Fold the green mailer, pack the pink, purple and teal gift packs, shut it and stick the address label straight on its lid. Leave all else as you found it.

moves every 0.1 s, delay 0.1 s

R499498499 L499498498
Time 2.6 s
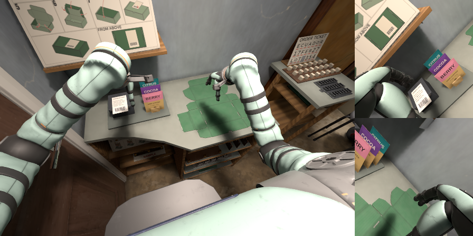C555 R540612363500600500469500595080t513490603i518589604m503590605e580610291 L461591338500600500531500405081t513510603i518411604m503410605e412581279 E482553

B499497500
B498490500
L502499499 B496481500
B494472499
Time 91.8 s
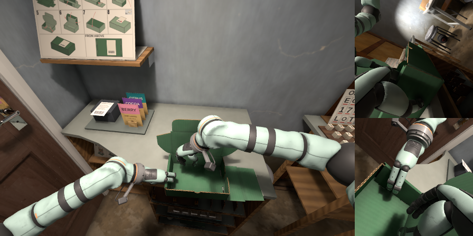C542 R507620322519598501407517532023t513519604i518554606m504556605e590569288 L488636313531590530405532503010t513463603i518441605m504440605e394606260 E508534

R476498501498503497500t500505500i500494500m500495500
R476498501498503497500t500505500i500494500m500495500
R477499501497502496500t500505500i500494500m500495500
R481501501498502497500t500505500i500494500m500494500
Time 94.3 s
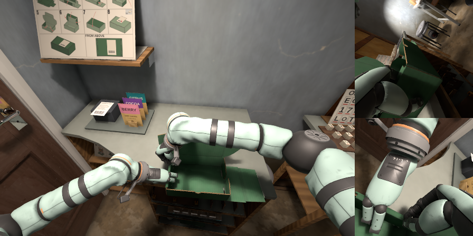C542 R492622323526596493411527538000t513534604i517543606m504539604e570566294 L488637313520593530402520503008t513461602i517442604m504440605e396605264 E508534

Rt501510497m500498499 Li500509498m500508498
Rt501510497i499492497m500499499
Rt502512495i499492496m500498498 Lt503487494
Ri500492497m500499499 Lt503492497i500506499m500506498
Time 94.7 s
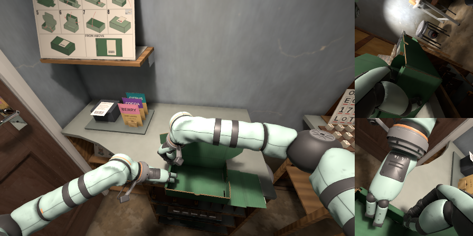C542 R493622323526596492412527539000t512535604i517541605m504539604e571566294 L488637313520593530402520503005t513460602i518444604m504441605e395605264 E508534

Rt501508497i500495498m500499500 Lt502493497i500505499
Rt501502499i501498499m500501501
R502498497t500502499 Lt502492497
Rt500503499
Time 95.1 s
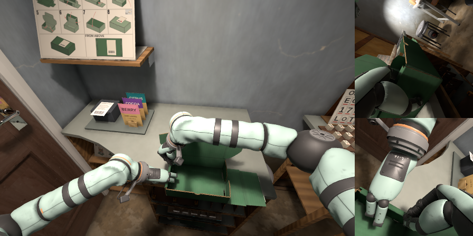C542 R493622323526596492412527539000t512535604i518541605m504540605e571566294 L488637313520593530402520503006t513461602i518444604m504441605e395605264 E508534

R501499498
hold
Rt500504499i500501500
hold
Lt504484492i499511497m500509497
Rt500503498 Lt504479489i499514496m500510497
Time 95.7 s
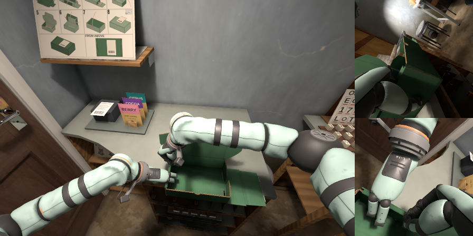C542 R493622323526596492412527539000t512533604i518540605m504540605e572566294 L488637313520593530402520503006t513461603i518444604m504441605e395605264 E508534

Lt503485493i499510497m500508497
Li500510497
hold
Lt504483492i500511496m500509497
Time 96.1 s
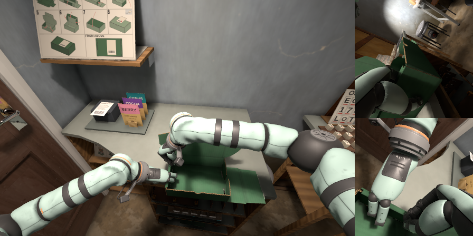C542 R493622323526596492412527539000t512533604i518540605m504540605e572566294 L488637313520593530402520503005t513460603i517444604m504442605e395605264 E508534

Lt504481490i499513496m500510497
Lt505478487i499515494m500511496
Lt505477486i499516494
R500499500500501500500 Lt505478488i500515495
R500500500500503500500 Lt504483491i500512496m500509497
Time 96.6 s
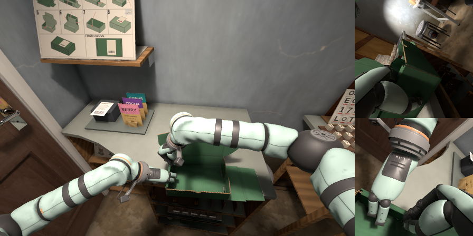C542 R493622323526596492412527539000t512533604i518540605m504540605e572566294 L488637313520593530402520503004t513460602i517444604m504442605e395605264 E508534

R500503500500503500500 L501499499500500501500t504482491i500513496
R499507500500502500500 L501499499500500502500t504481490
R500510500 L501500499500500502500m500509496
R501512499 L501500499500500503500t504481490
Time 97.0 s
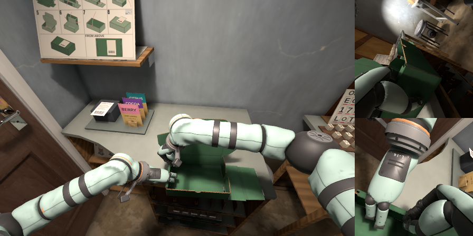C542 R493624323526596491413527542000t511532604i518538604m504538604e571567294 L488637313518594530402518503004t513460603i517444604m503442605e396605265 E508534

R501514499i501504501 L501500499501500503500t503489495i500508498m500506498
R501515498i501506502 L501500500501500503500t504487494i500509497m500507497
R502514498 Lt504485492i500511496m501508497
Rt501507498 Lt504483491i500513495m501509496
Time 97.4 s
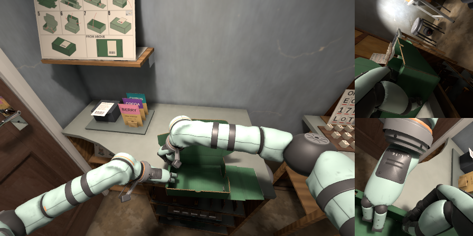C542 R492625324525596492413526542000t511529604i517534602m504534601e570568295 L488637314514594531401514503004t513460603i517443605m503442605e396605267 E508534

Rm499507503 Li500513496
Rt500507498i502509502
Ri502509503
R503511498t500506498i502509503
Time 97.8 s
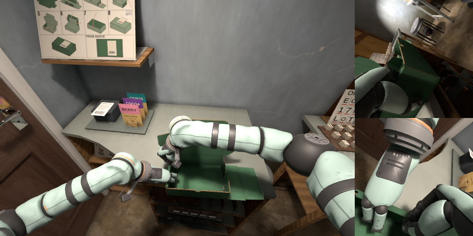C542 R492625325525597492413526542000t511528604i517533602m504534601e570568295 L488637314514594531401513503004t513460602i517444604m504442605e397605268 E508534

R504506498499501500500i502510503
R505498498500501502500t500505499i503510503m499508505
R510488497501500505500t500496500i503517504m499515505 L500499501500501500500
R517479495502500507500t499481501i503529504m498527504 L499499503500503500500
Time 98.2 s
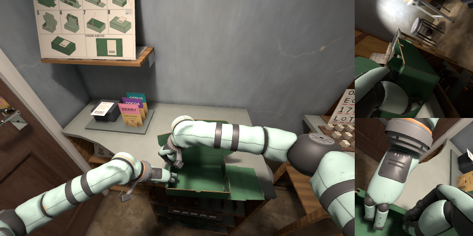C542 R494624323523597493413523542000t511531604i518539604m503539604e572568294 L488637313514594531401513504004t513459602i518444604m504442605e397605267 E508534

R531479491503500509500t500473501i502531502m500531501 L499499503500503501500
R545486487503500510500t501478500i501527499m501523500 L499499502500503501500t503489495i500509497m500507498
R554492486504500511500t501488499i499517497m501512499 Lt501497499i500503500m500502500
R558495485504499512500t501496499i498508497 Lt500501500i500499500m500499500
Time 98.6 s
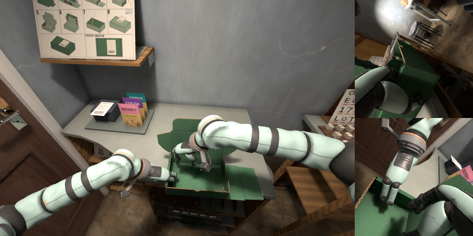C542 R508617319508600498410508543051t511506605i521569608m503570606e591567288 L487637315515594530401513508004t514459602i518443605m504442605e396603269 E508534

R558497482504499512500i498503498 L500500500t499501500i500499500m500499500
R556498480504500511500t501500500 Lt500502500i500499500m500498500
R553501474503500509500 Lt500502500i500498500m500498500
R549504467503500509500t501501501i500499500 L500497499t500510501i500493500m500494500
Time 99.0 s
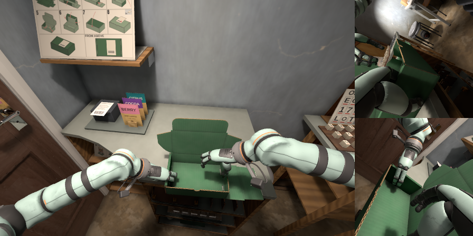C542 R532616312491599505410490543056t512504604i518574605m503572606e617570266 L487637315515594530401513508009t513462603i518441605m504440605e396603269 E508534

R547506464503500509500t500501500 L501492498498499501500t499522501i500486500m500490500
R546507463503500508500t500502500i499499500 L502484497495497502500i500490500m500492500
R546509464504500507500t500501500 L503472497492495503500t500515501i500496500m500497500
R545513466504500508500 L506465497488493504500i500501500
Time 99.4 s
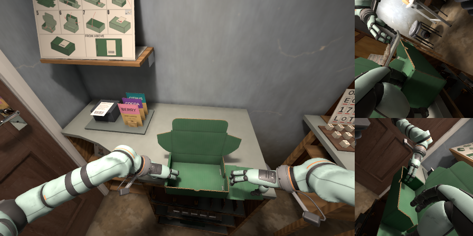C542 R553619297478597510412476542054t512506604i518573605m503572606e633563239 L488632314512596525401511504038t512481604i518429605m504431605e396601271 E508534

R542522471503500508500 L515467499485491506500t500508500i500498500m500498500
R539532478504500508500 L525477503485490506500t500506500i500499500m500499500
R535540483505500509500e491549456 L533498508490492504500i500501500m499500500
R529545486506500511500e480569457 L534519509495495502500i500503500m500501500
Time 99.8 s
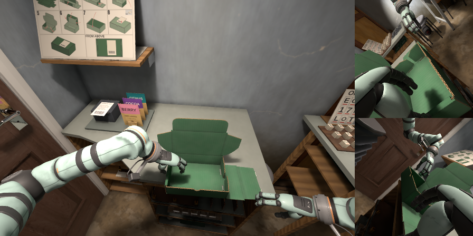C542 R570630286466593516416462539054t512506605i518573605m503572606e635564216 L496621315502600506401502489047t513489604i518429605m504430605e402592286 E508534

R519551491508500516500e465583466 L524533506500498501500
R507553498509500520500e451587484 L511539504504499499500
R496548508510500520500e446577506 L503533502
R489538517509500518500e449561524 L499523500502500499500
